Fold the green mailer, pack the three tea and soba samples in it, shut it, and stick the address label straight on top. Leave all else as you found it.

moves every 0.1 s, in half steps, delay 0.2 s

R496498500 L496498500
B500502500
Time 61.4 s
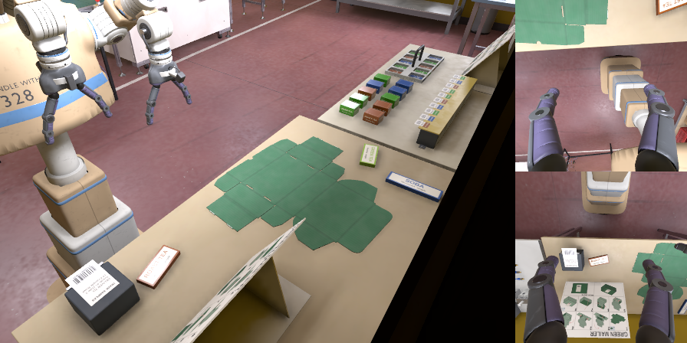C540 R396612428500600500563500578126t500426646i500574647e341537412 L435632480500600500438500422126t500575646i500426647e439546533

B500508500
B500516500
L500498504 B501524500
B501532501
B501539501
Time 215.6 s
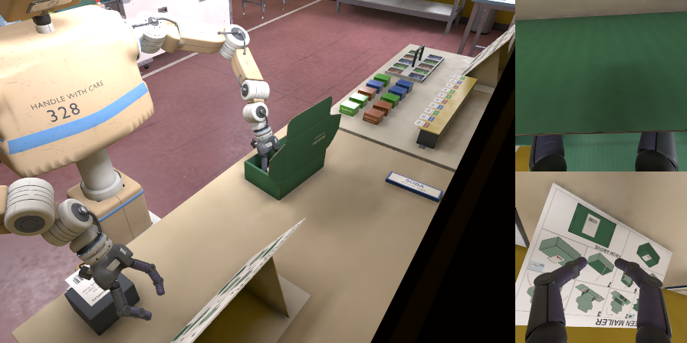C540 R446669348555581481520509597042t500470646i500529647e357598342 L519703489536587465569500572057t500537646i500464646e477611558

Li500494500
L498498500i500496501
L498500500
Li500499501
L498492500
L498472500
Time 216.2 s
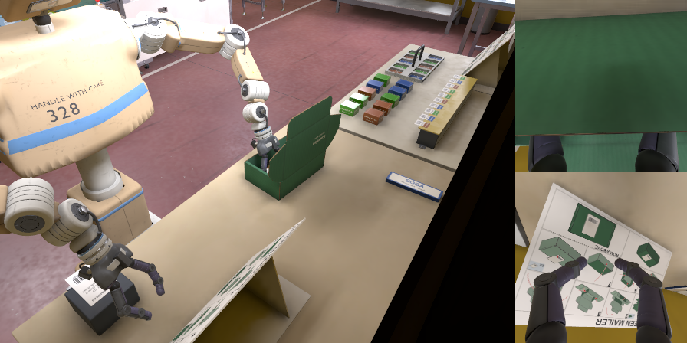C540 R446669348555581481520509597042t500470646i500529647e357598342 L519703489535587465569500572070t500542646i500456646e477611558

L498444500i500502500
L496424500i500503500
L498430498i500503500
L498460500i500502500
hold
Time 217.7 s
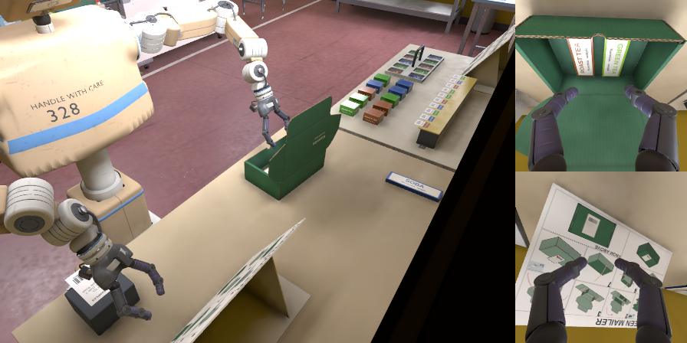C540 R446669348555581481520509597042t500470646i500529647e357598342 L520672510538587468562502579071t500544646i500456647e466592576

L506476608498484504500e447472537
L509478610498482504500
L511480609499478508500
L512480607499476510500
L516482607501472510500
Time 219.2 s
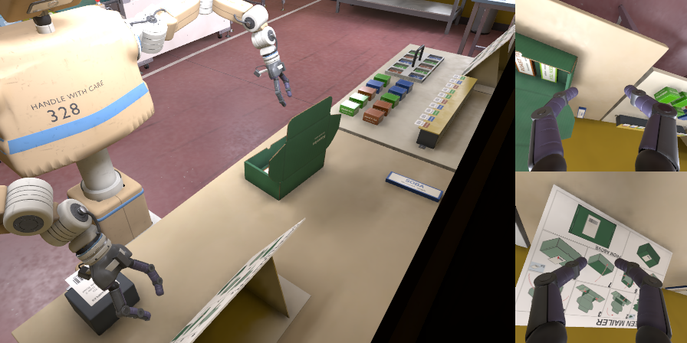C540 R445669349555581480522509597042t500470646i500529647e356598344 L528664558537591480532507595071t500544646i500456647e453581587

B497532469
B496538464
B495545457
B496550453
B496554449
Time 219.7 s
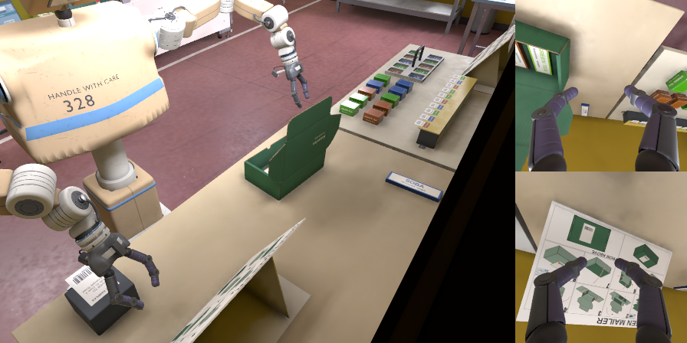C540 R441669355553581474532509594042t500470646i500529647e352598357 L545665554535591477541507591071t500544646i500456647e470581590

B495557446
B495559443
B495563440
B495562441
B495563441
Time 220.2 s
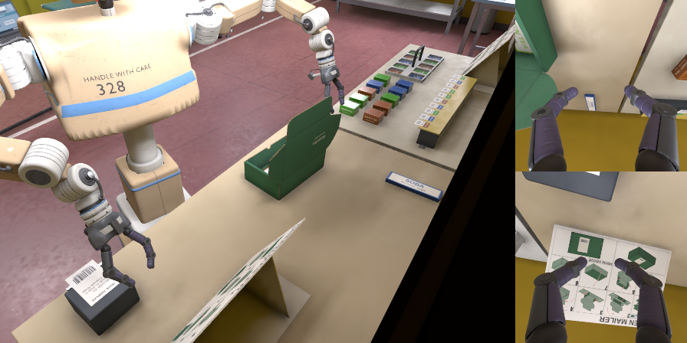C540 R434669369546581463551509585042t500470646i500529647e348598393 L579665541529591469560508580071t500544646i500456647e517581592

B495561442
B495559444
B495555447
B496552450
B496546456
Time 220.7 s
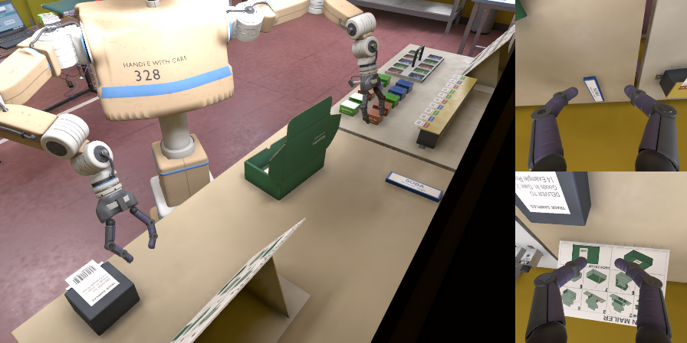C540 R430669384537581455568509573042t500470646i500529647e351598425 L608665521522591464575508565071t500544646i500456647e558581585

B496541462
B496534468
B497527474
B498519481
B499512488
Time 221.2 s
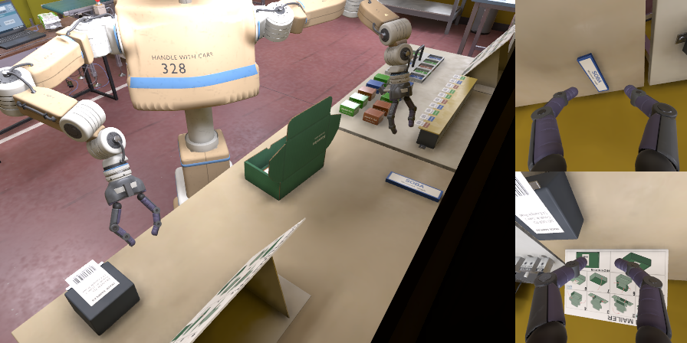C540 R430669394531581450577509563042t500470646i500529647e356598445 L625665506517591461583508555071t500544646i500456647e583581576

hold
hold
hold
hold
hold
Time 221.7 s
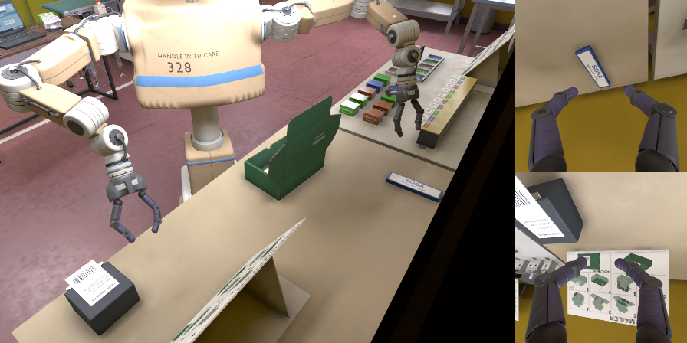C540 R429669395530581449579509561042t500470646i500529647e357598448 L626665503516591461585507553071t500544646i500456647e586581574

hold
hold
hold
L491508495502486498500
L485522487506472497500
L475530470508466497500
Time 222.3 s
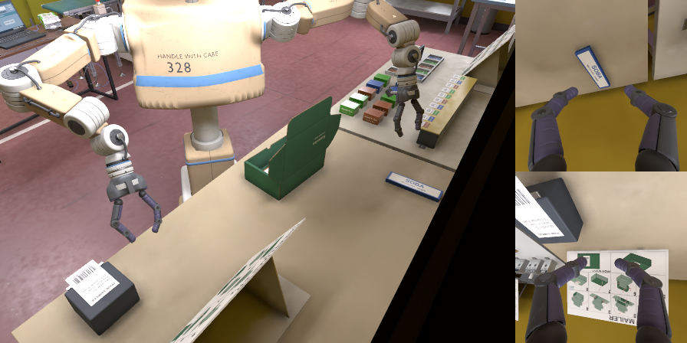C540 R429669395530581449579509561042t500470646i500529647e357598448 L627665503517591461584507554071t500544646i500456647e587581573

L470534457508466497500
L467540447510466501500
L467542445512468503500
L479524466508480501500
L491504489
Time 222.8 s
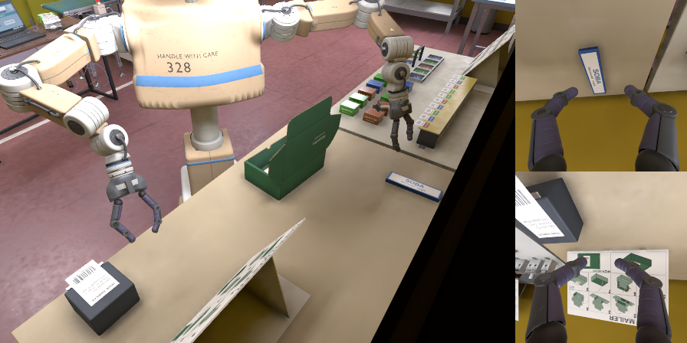C540 R429669395530581449579509561042t500470646i500529647e358598448 L620675493527593476564502577071t500544646i500456647e592591557

hold
hold
L498498502
hold
L511512489
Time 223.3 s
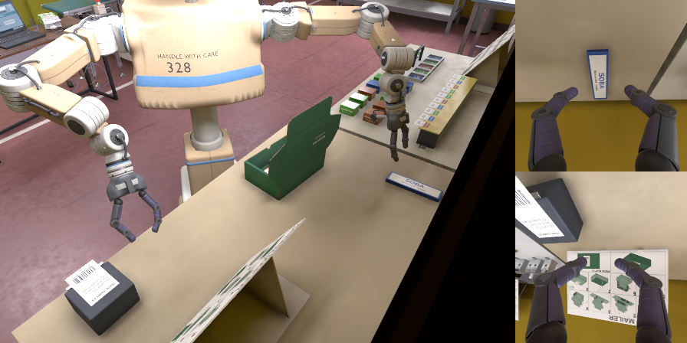C540 R429669395530581449579509561042t500470646i500529647e357598448 L619678490528594479559500581071t500544646i500456647e592592555

L531540471
L548560455
L554564451500500500500
L548562457
L531558471
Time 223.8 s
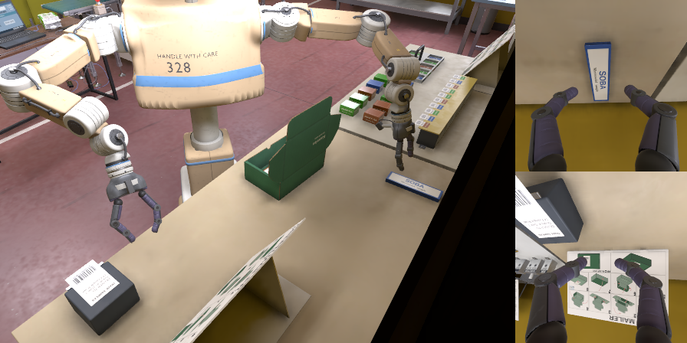C540 R429669395530581449579509561042t500470646i500529647e358598448 L626687483527594480559500581071t500544646i500456647e592600542

L517550484
L506548495
L500534500
L498514502
hold
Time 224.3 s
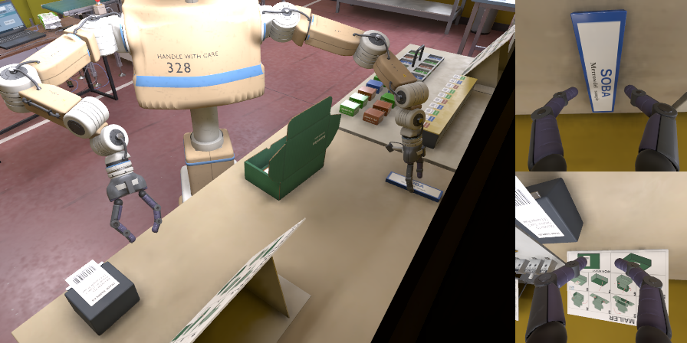C540 R429669395530581449579509561042t500470646i500529647e357598448 L633703477527594480559500581071t500544646i500456647e589609532

hold
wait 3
L500496502
hold
hold
hold
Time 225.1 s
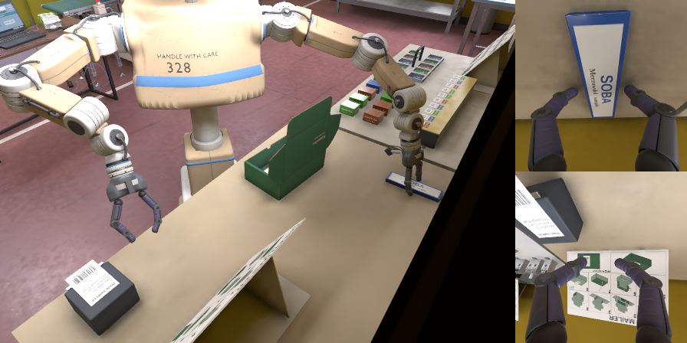C540 R429669395530581449579509561042t500470646i500529647e357598448 L633704477527594480559500581072t500544646i500456647e589610532

Lt500488500i500512500
hold
Lt500488500i500512500
Lt500488500i500512500
Lt500501500i500512500
Lt500498499i500505499
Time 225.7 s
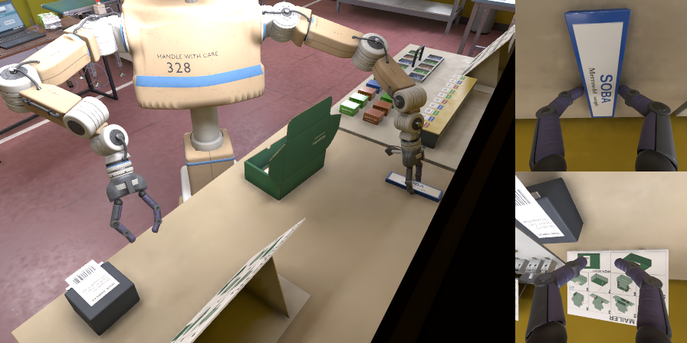C540 R429669395530581449579509561042t500470646i500529647e357598448 L633704477527594480559500581050t500533646i500466647e589610532

Lt500491497i500515496
Lt500481495i500521493
Lt500480495i500525492
Lt500480495i500526492
hold
hold
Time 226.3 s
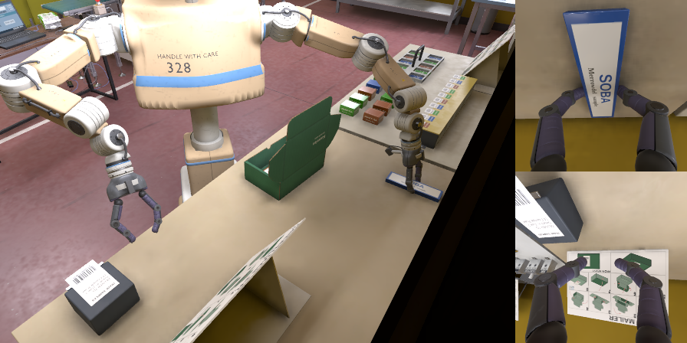C540 R429669395530581449579509561042t500470646i500529647e357598448 L633704477527594480559500581044t500530646i500469647e589610532

L496452502
L494406503500502500500
R494496505 L492386503500504498500
R490498505 L484388506502508498500
R484498506 L469398509502516496500
R478498506 L453410513501524494500
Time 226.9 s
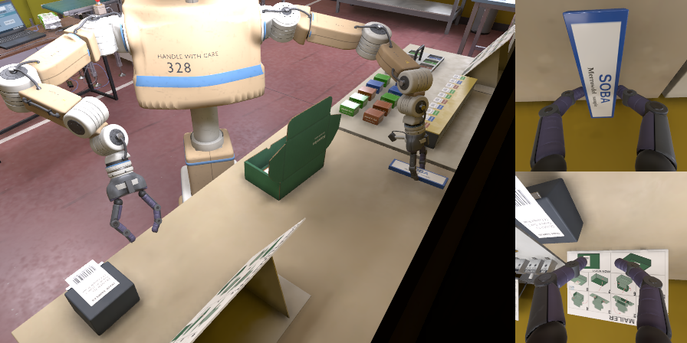C540 R429669395530581449579509561042t500470646i500529647e357598448 L632686477528594479561500579044t500530646i500469647e591602538

R471498509 L433424516501534490500
R465498511 L417432518503544490500
R459498512 L407440515503552490500
R459498510 L404450509503558494500
R459498510498500500500 L400462502502564500500
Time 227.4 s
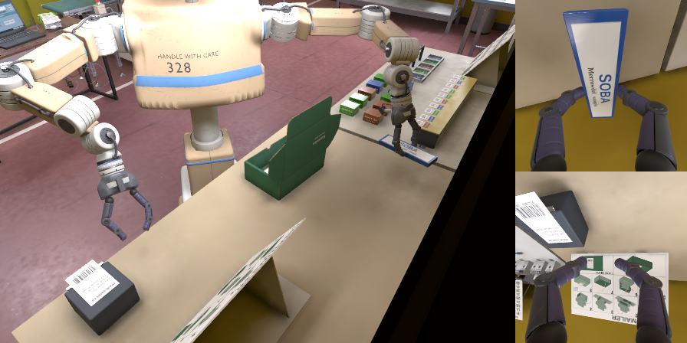C540 R421669397530581449579509561042t500470646i500529647e350598451 L614665481528591471584491554044t500530646i500469647e592591554

R463498508 L405472495502562504500
R475498506 L439482494502540504500
L476490498500516502500
hold
hold
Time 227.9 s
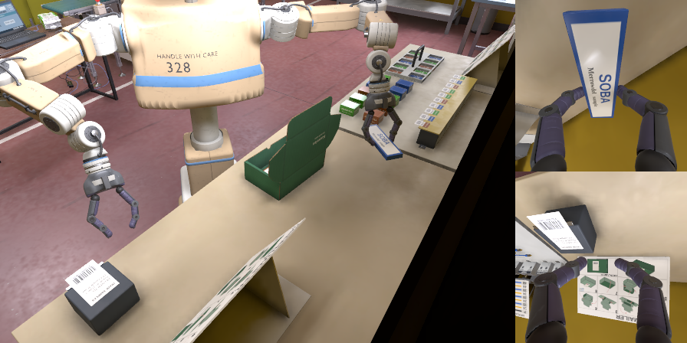C540 R414669399530580449579510561042t500470646i500529647e343598455 L596659480515592464598491517044t500530646i500469647e592589558

hold
B497502507
B493504519
L498496504 B488506533
B483508545
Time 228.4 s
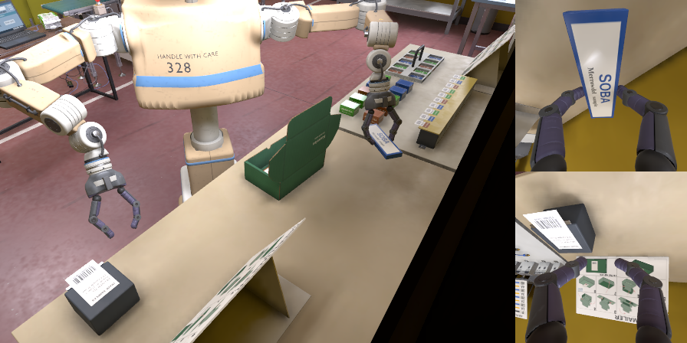C540 R416669399531581449578510562042t500470646i500529647e344598454 L597659483515592464598491518044t500530646i500469647e592589560

B479510556
B476512564
B473513571
B472513575
B470514578
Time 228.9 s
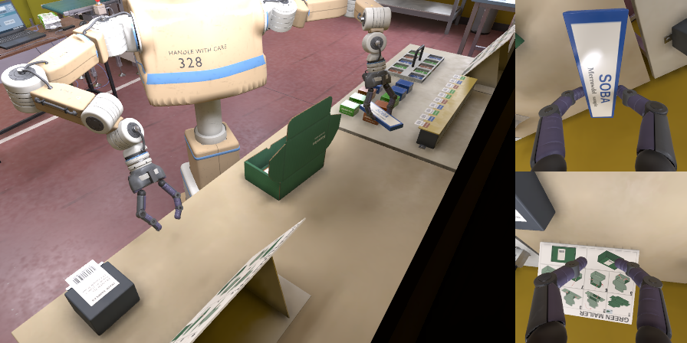C540 R446669407540581456564510576042t500470646i500529647e362598447 L607659524522592467593491537044t500530646i500469647e587589595

B471513574
B473513571
B476512565
B480510553
B484508542
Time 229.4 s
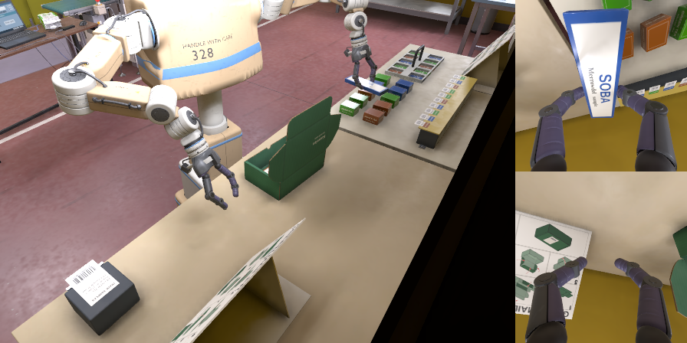C540 R486669429551581469539510591042t500470646i500529647e397598443 L606659588530592475578491562044t500530646i500469647e564589654

B489505529
B494503516
hold
hold
hold
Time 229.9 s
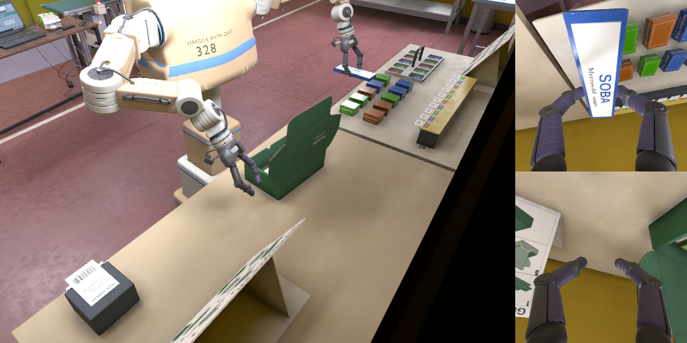C540 R497669438553581474530510595042t500470646i500529647e407598444 L602659608533592478572491569044t500530646i500469647e555589669

hold
L492496497500504500500
L469502467497518506500
L441508433495534515500
L430512416495540515500
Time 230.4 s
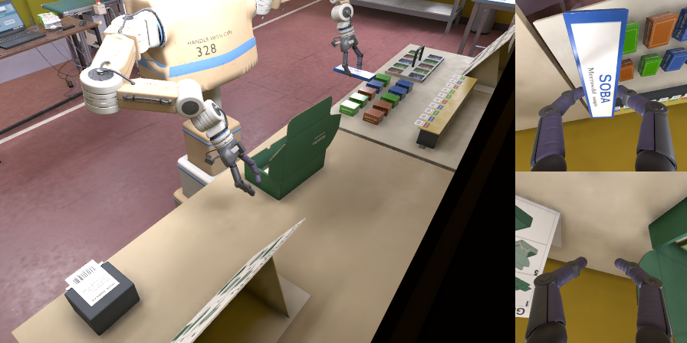C540 R497669438553581474530510595042t500470646i500529647e407598444 L599660605529592475575493565044t500530646i500469647e555589669

L429510414493538513500
L425510415493534513500
L425510415495530511500
L425510415497528508500
L427510415499526506500
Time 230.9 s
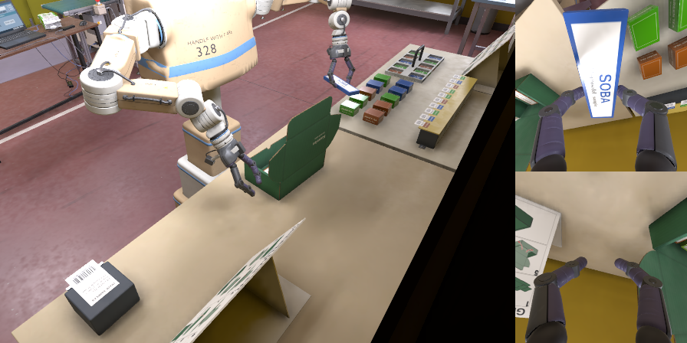C540 R497669438553581474530510595042t500470646i500529647e407598444 L582663584510593465592505540044t500530646i500469647e561594661

L425508415498524504500e536516416
L425506415500524502500e535498408
L425506415500524500500e531492403
L427506415500524498500e524490393
L427506413500526498500e515492384
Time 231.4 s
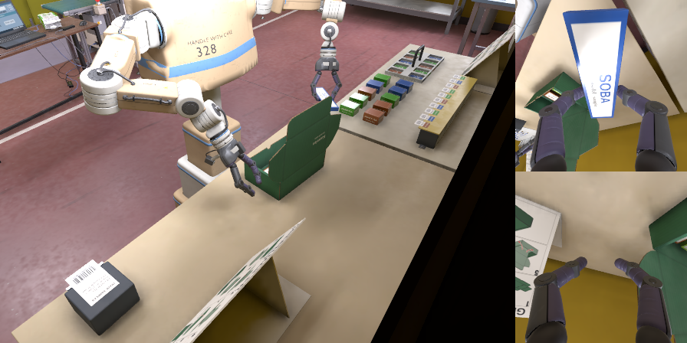C540 R497669438553581474530510595042t500470646i500529647e407598444 L561667559498593464598509515044t500530646i500469647e572599635

L429506412502528498500e507498383
L433508412500532498500
L435508412500536496500
L439510407499538494500
L445512405499542494500
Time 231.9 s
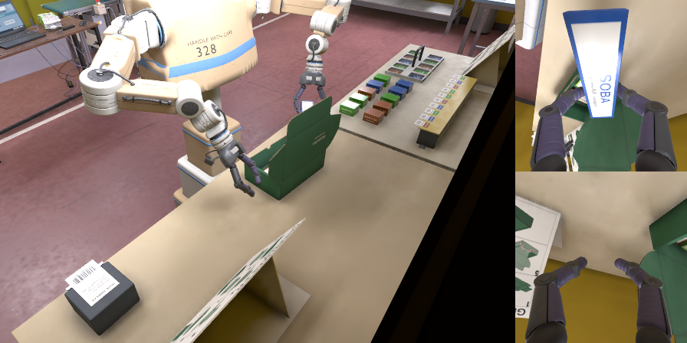C540 R497669437553581474530510595042t500470646i500529647e407598444 L543670534490594467599506487044t500530646i500469647e573599605

L450514402498548496500
L454516400498554496500
L462518399495558494500
L467518405493558495500
L480510442494536497500
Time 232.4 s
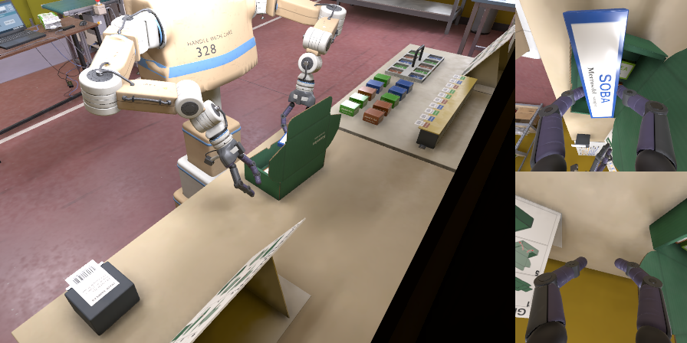C540 R497669437553581474530510595042t500470646i500529647e407598444 L531674511481594473586503449044t500530646i500469647e564600582

L494500480496514498500
hold
hold
hold
hold
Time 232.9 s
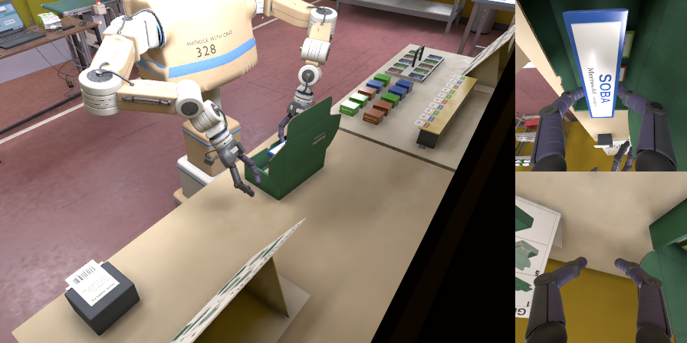C540 R497669438554580474530510595042t500470646i500529647e407598444 L527676500477594475573500431044t500530646i500469647e554599569

L500498504
L503498508
hold
hold
hold
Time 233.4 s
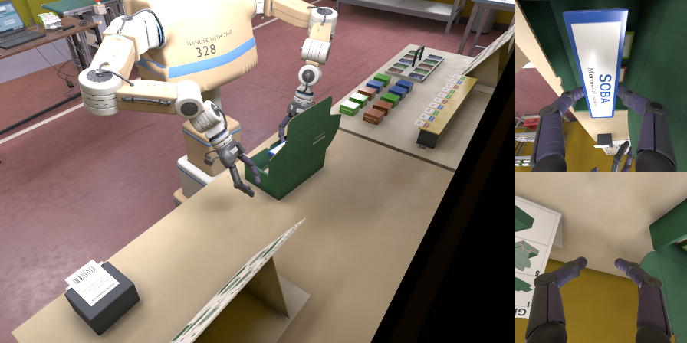C540 R497669437554581474530510595042t500470646i500529647e407598444 L527677500477594475573500431044t500530646i500469647e555599569

hold
L489538493500502500500
L482580484500506500500
L485592487
L494576497
L498556504
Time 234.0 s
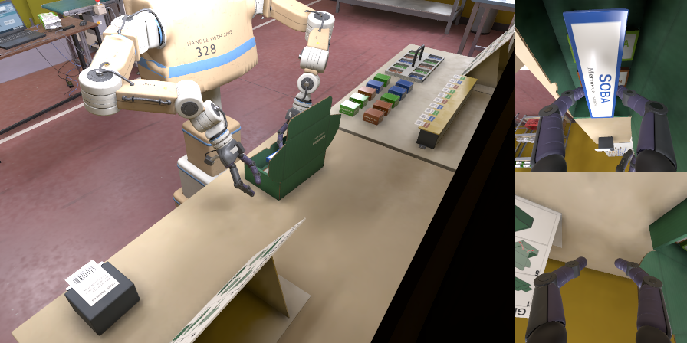C540 R497669437553581474530510595042t500470646i500529647e407598444 L525688498476594476571500429044t500530646i500469647e549606565

L499538506
L498518504
hold
hold
hold
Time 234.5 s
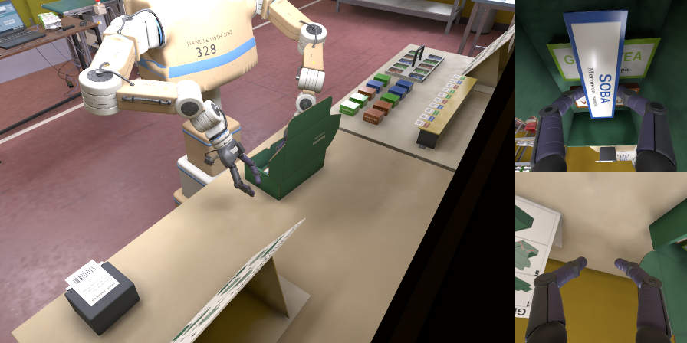C540 R497669437554581474530510595042t500470646i500529647e407598444 L525699497476594476571500429044t500530646i500469647e546611564

hold
hold
L501496506
hold
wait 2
Lt500490498i500514497
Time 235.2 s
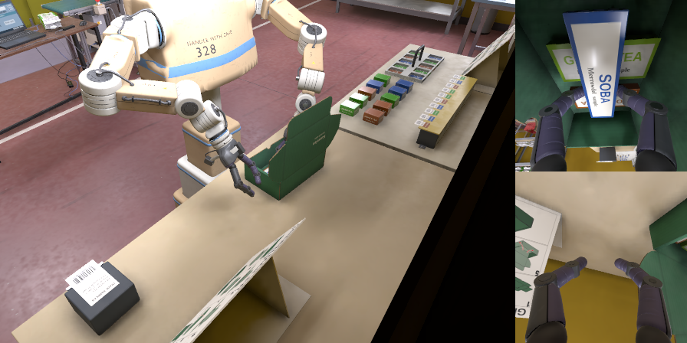C540 R497669437554581474530510595042t500470646i500529647e407598444 L525699497476594476571500429045t500530646i500469647e546611565

L498498504t500501500i500501500
Lt500502500i500498500
Lt500504500i500496500
Lt500508500i500492500
Lt500508500
Lt500505500i500496500
Lt500501500
hold
L500498504
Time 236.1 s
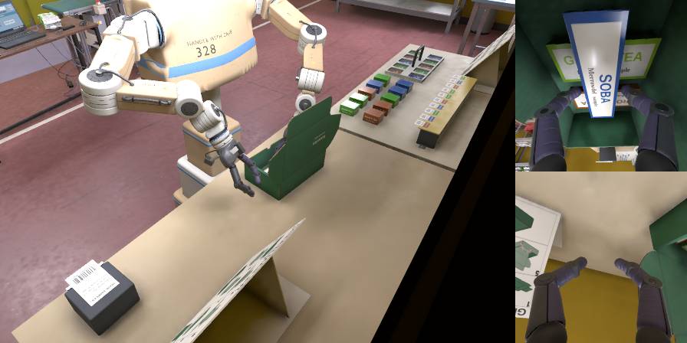C540 R497669437554581474530510595042t500470646i500529647e407598444 L525700497476594476571500429062t500540646i500461647e546611564

hold
L498500504
L498488504
L498466504
L500450504
L500446504
L500458504
L498478504
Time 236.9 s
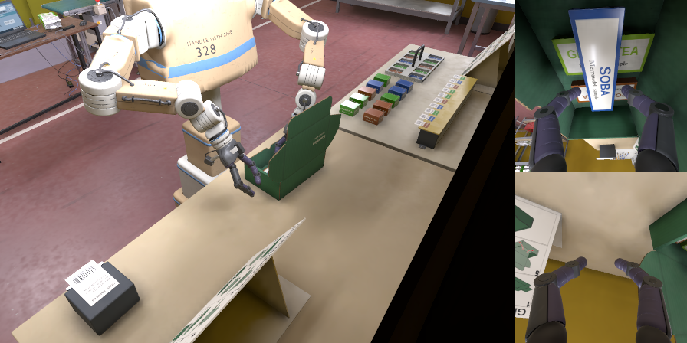C540 R497669437554581474530510595042t500470646i500529647e407598444 L525694497476594476571500430062t500540646i500461647e548609565

hold
hold
hold
R496496504 L499454508500498502500t500490500i500510500
R493494507500502500500 L497412514499492506500t500495499i500507499e530448515
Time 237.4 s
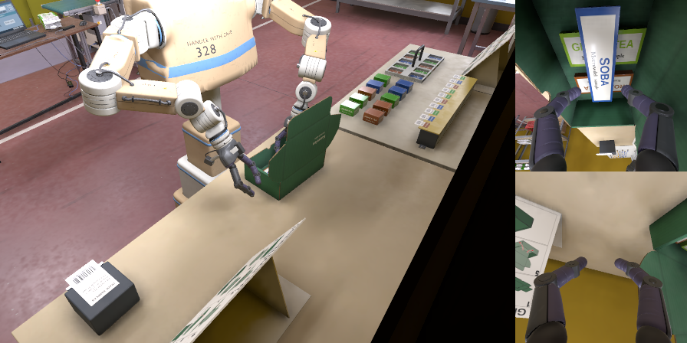C540 R497669437554581474530510595042t500470646i500529647e407598444 L525689497476594476571500429062t500540646i500461647e550606566

R487492511502504500500 L496396524499486510500t500496500i500504500e539446528
R483492514502504500500 L495396535499480514500t500498500i500503500e542458538
R479490516504504500500 L492398543502472520500t500491499i500512498e541474546
R478488520506506499500 L492400547502466526500t500496500i500504500e542472556
R480488526508506501500 L493400551503462530500t500494499i500509498e542466564
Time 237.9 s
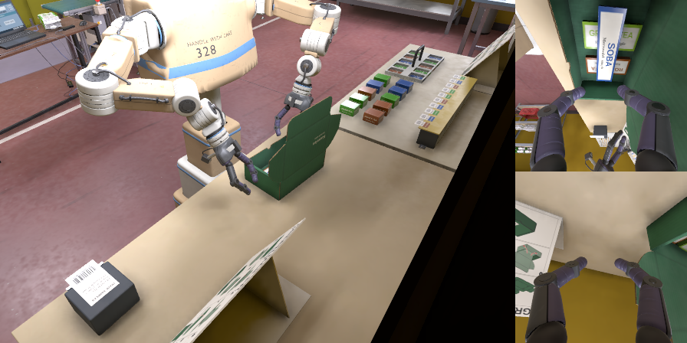C540 R493668439553581474533508594042t500470646i500529647e404597444 L524664503471591471581507441043t500530646i500471646e560595575

R485490530510506501500 L493404555503462532500t500502501i500497501e541474568
R491488533512508501500 L495404557504458538500
R495490535512508503500 L499412556506454544500
R498488538510508503500 L505414554507448550500t500501500
R500490540510510503500 L511422551507448554500
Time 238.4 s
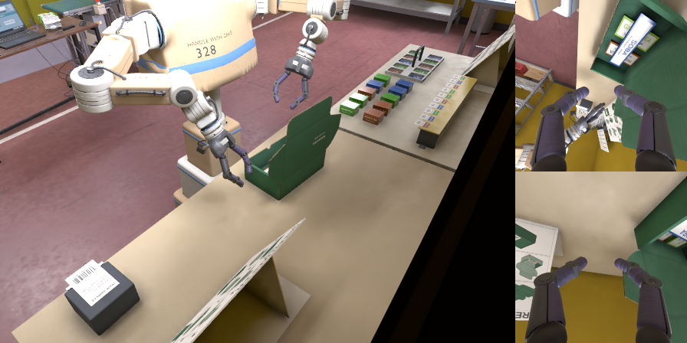C540 R490666447551583479539499592042t500470646i500529647e404596444 L522639516458581459591534476040t500529646i500472647e571590595

R502490542509512505500 L521428546508450558500
R504492542507512505500 L530430539506452562500
R504496540505512506500 L539426528504456562500
R504498540503514506500 L544422522502460560500
R506502538501514506500e563480508 L551422511502464560500
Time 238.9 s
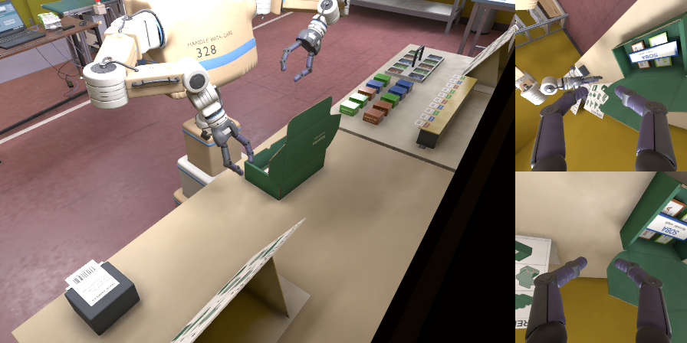C540 R490664456547586480548494588042t500470646i500529647e411594444 L528622526446561442568572513041t500529646i500472647e575595615

R507506535500512504500e562474514 L557428503504466562500e494520541
R511510533502510502500e557472513 L562448492510468563500
R511516533502510502500e556484517 L563478484518470563500
R515512531502508500500e550482519 L560504474526472560500
R517516529504506500500e546486518 L555536471532472559500
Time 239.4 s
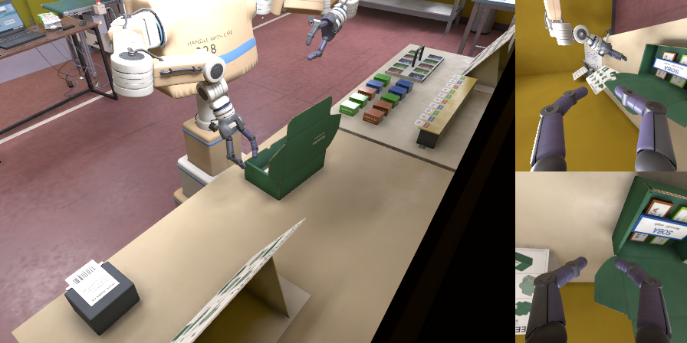C540 R493667465541588476558495582042t500470646i500529647e426589447 L543605526441534427513593533041t500529646i500472647e573600629

R516516525504506500500 L553562469535474555500
R516514523504504498500 L547574467535478549500
R516516521504504498500 L541582468534480543500
R518516518504504498500 L537588468534480539500
R518516518504502498500 L535590468534480539500
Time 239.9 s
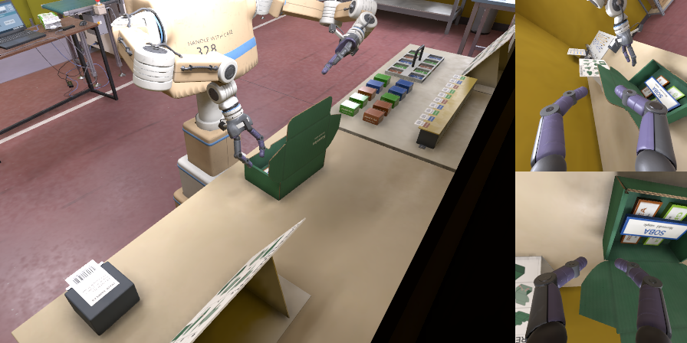C540 R498672472540588477562492578042t500470646i500529647e438587451 L558618518443528423459572556041t500529646i500472647e573607624

R516514519504502496500 L531586471532482535500
R509508513 L518554482520488522500
R500502504502500498500
L496498500
R496496502
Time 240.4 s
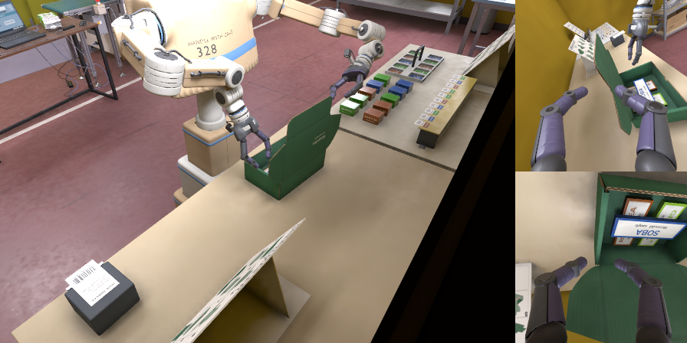C540 R503676476542588478564489576042t500470646i500529647e442592454 L566638511445530422434542563041t500529646i500472647e571612612

R498504502t500504500i500495500 L494496501t500495500i500505500
R500536500500498500500 L490498497502498498500
R500570498500496500500t500504500i500495500 L483498494502496498500t500495500i500505500
R498580498t500504501i500495500 L477496488500496498500t500499500i500502500
R496570498500498500500t500504501i500495500e494546505 L472496481498498496500t500495499i500508498
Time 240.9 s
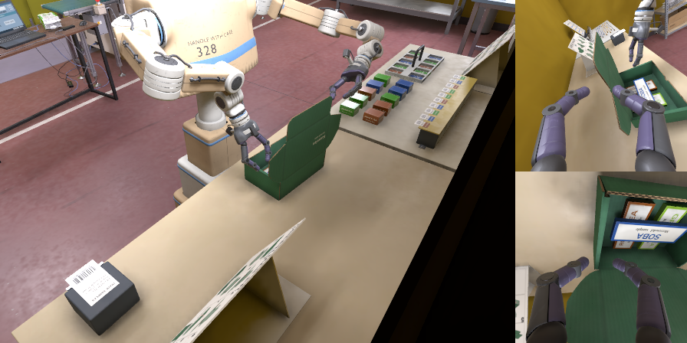C540 R503681476542588479563489577034t500474646i500525647e442594454 L565638511446531422434542562033t500525646i500476647e571612613

R496552500t500504500i500495500 L465496471495502494500t500497500i500503500
R496534500500498498500t500506500i500495500 L460496464495502492500t500494499i500508498
R496528500t500506500i500495500 L456498458495502490500t500501500i500499500
R498524498t500505500i500495500 L456498460493504489500t500501501i500498501
R496516500t500506500i500495500 L472498477486508479500
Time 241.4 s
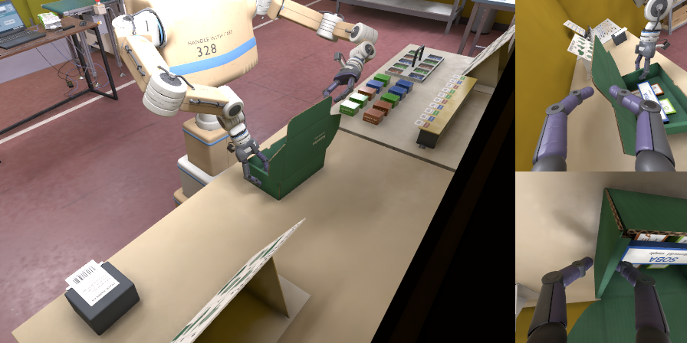C540 R503696476542588480561489578021t500481646i500518647e440606454 L558638503448532421436547561020t500520645i500483646e570616611

Rt500506500i500495500 L489496493479512468500
Rt500505500i500495500 L498496502474516460500
Rt500506500i500500499 L496498502474516460500
Rt500502499i500497499 L496496502474516460500
Rt500507497i500489496 L492498505472516458500
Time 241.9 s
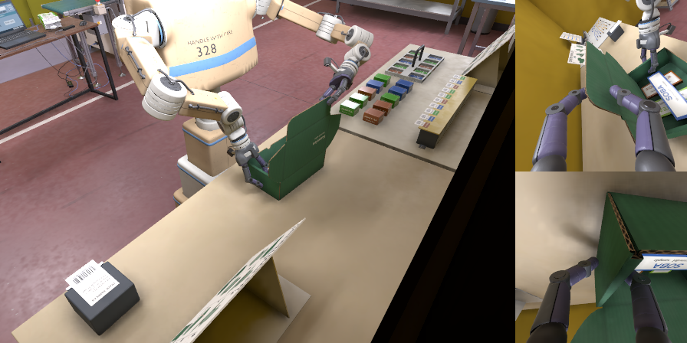C540 R503699476542588480561489578008t500488647i500513647e440608455 L553638499448532421458571557025t500521647i500480647e569616607

Rt500511494i500480491 L476502522467520453500
Rt500514492i500476488 L458508540463522445500e505502548
Rt500514493 L454510545460524440500e503502550
Ri500478489 L459514538460526438500t500500499e502500538
L470520527459524434500
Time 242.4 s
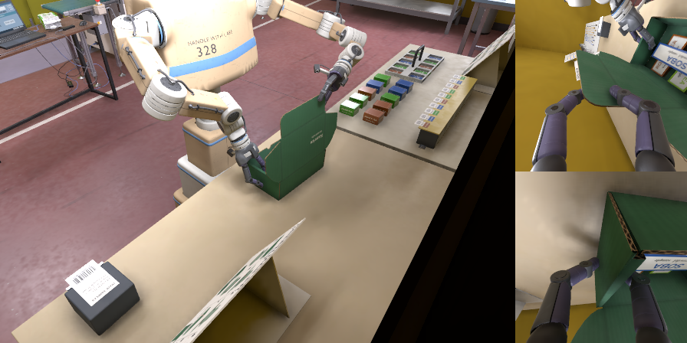C540 R503699476542588480561489578004t500491645i500511646e440608455 L547639505448532421509594531027t500521647i500478647e570616617

L478524518459520432500i500503499
L483530514463514429500
L487534511467508427500t500501500i500505499
L489536507471502424500t500498499i500507498
L492538503474498420500t500494499i500511497
